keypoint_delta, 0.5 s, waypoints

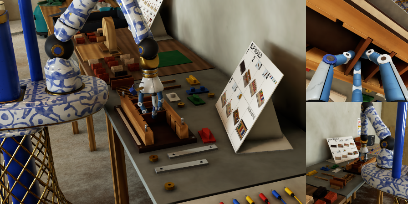R -48 721 1690, 0 100 -3, -26 3 97, 15, tips 0 -14 147, 14 8 147, -14 9 147. Base. Camera 1638, -2 37 93, 100 7 0

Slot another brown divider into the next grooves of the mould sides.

R500501500501499495499500504t500490499i499497499m501494499 B500500500
